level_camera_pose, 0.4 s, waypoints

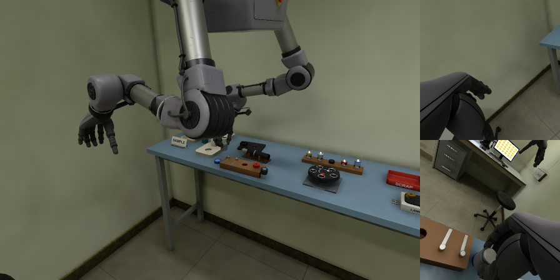R 48 467 1105, 0 100 0, -77 0 -64, 25, tips 16 27 124, 22 67 125, 5 67 124, -12 43 56, -28 40 51. L -348 305 744, 0 100 1, 74 1 -67, 96, tips 15 12 123, 26 -105 124, 5 -106 125, -16 -106 122, -40 -102 103. Base. Camera 561, -2 37 93, 100 4 0
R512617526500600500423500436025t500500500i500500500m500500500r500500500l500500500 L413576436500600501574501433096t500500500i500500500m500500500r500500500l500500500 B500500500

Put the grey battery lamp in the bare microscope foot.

R508615533500600500455500411010t504532488i499484495m500483493
